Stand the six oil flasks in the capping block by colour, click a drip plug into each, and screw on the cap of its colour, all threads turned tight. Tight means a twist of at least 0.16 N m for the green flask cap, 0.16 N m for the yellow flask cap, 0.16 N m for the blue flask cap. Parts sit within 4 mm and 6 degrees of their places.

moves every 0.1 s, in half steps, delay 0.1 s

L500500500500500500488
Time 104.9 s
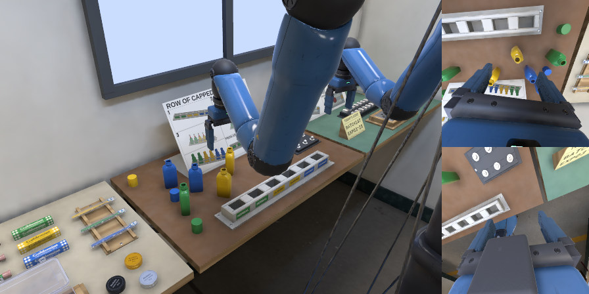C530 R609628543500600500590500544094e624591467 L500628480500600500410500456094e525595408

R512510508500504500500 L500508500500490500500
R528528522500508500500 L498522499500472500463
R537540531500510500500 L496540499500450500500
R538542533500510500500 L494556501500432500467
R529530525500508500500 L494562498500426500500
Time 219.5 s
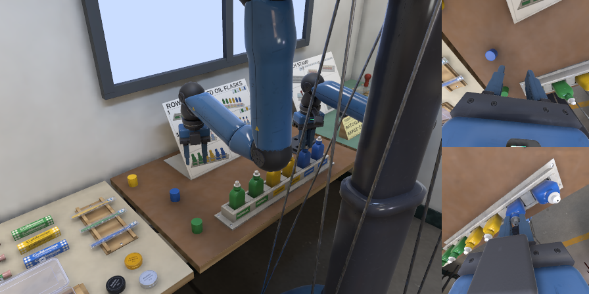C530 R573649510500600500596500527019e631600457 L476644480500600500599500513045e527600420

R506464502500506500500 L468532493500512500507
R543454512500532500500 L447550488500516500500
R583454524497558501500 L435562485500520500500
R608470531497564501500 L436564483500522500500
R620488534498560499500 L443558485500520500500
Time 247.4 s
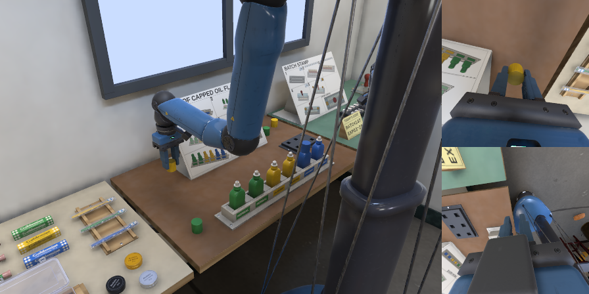C530 R638645532500600500569500428019e618600456 L459654492500600498437498422032e513600436

L618468484498432499500
L616468483498432499500
L616468483498432499500
L618468484500432500500
L617470486500432500500
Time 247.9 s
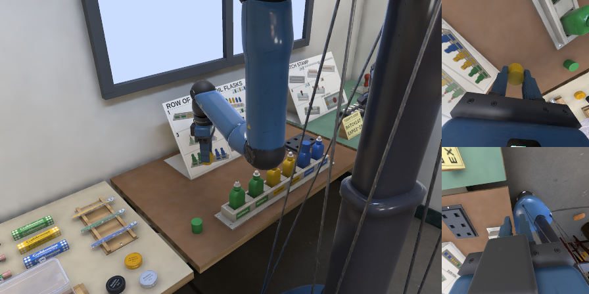C530 R638645532500600500569500428019e618600456 L491645488500600497497497400032e525600419

L615472485500432500500
L612476485498434499500
L611480487500436500500
L610484489500436500500
L606492488503438499500
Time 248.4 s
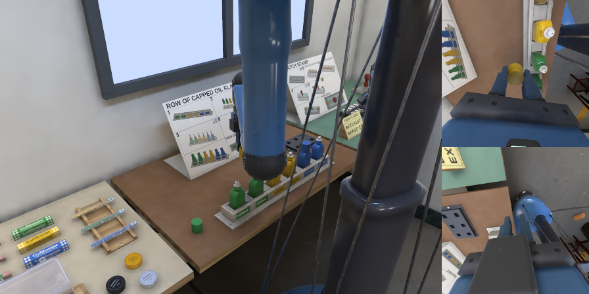C530 R638645532500600500569500428019e618600456 L521638484500600497556498417032e519599408

L602500490503440499500
L583506492503452499500
L557508495501468498500
L530506499501482498500
L512502501
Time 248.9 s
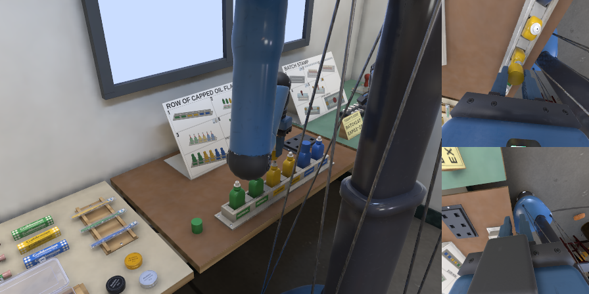C530 R638645532500600500569500428019e618600456 L540639482500600499582500443032e513599410

hold
hold
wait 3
L501508498
L502518497
L501526498
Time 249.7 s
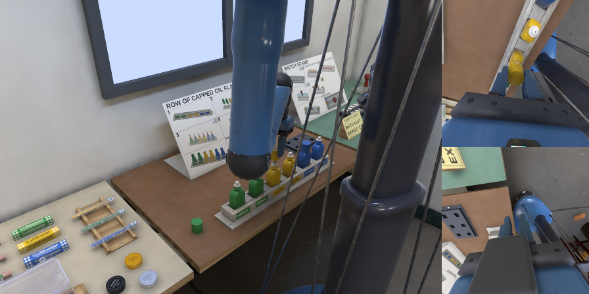C530 R638645532500600500569500428019e618600456 L540640482500600500583500444032e513599410

L501530498
L499528497
L498524499501500498500
L500516500
L500510500500508500500
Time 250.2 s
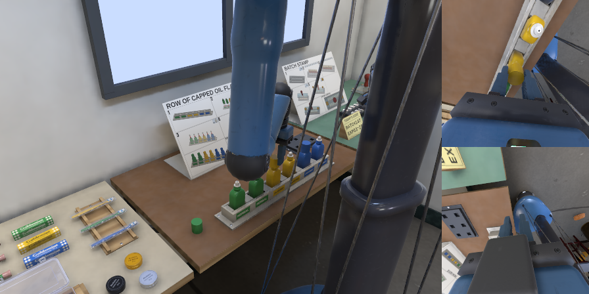C530 R638645532500600500569500428019e618600456 L541647482500600500583500444032e512598408

L500506500500550500500
L500506500500594500500
L500506500500614500500
L500506500500618500500
L500506500500618500500
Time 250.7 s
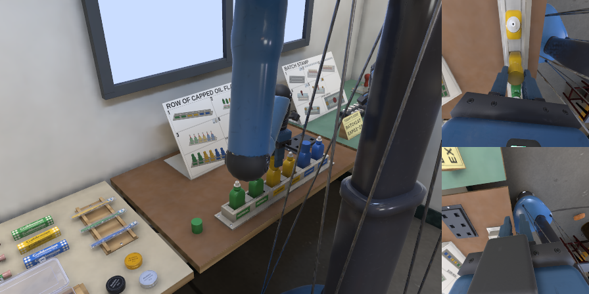C530 R638645532500600500569500428019e618600456 L541648482500600500538500407032e512598408

L500506500500620500500
L500506500500620500500
L500506500500620500500
L500506500500618500500
L501506498501618498500
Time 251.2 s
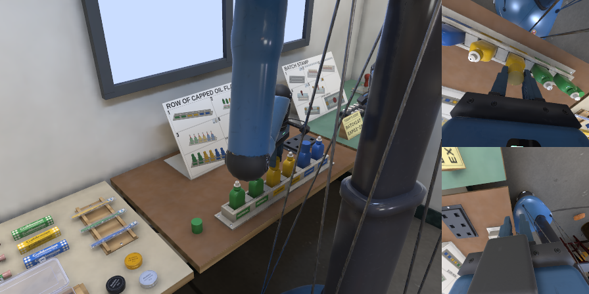C530 R638645532500600500569500428019e618600456 L541648482500600500433500426032e512598408

L501506498501620498500
L500506500500620500500
L500506500500618500500
L500506500500618500500
L501506498501620498500
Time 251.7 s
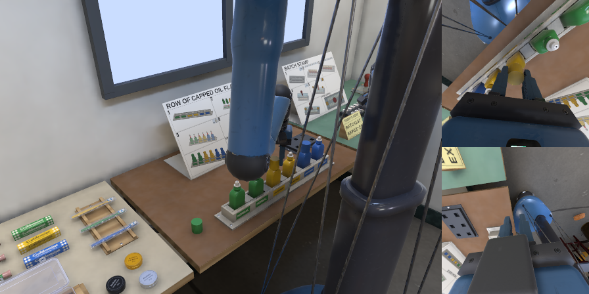C530 R638645532500600500569500428019e618600456 L541648482500600500408500538032e512598408

L498506499501620498500
L498506499500618500500
L500506500500618500500
L500506500500620500500
L498506499500620500500
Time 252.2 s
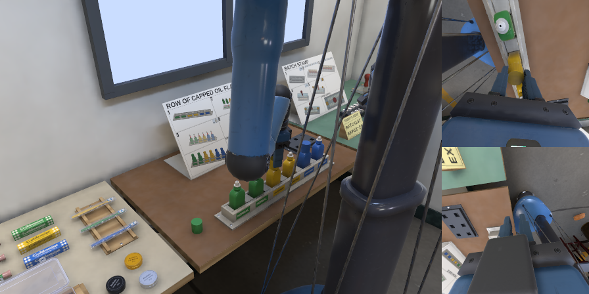C530 R638645532500600500569500428019e618600456 L541649482500600500483500599032e512598408

L498506499500618500500
L500506500502618501500
L500506500502620501500
L500506500500620500500
L500506500500618500500
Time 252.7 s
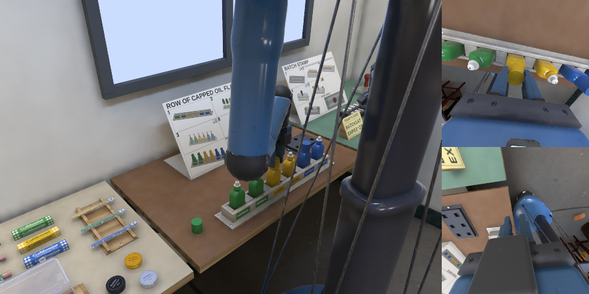C530 R638645532500600500569500428019e618600456 L541649482500600500582500557032e512598408

L500506500501610498500
L500506500501570498500
L500506500
L500506500500506500500
hold
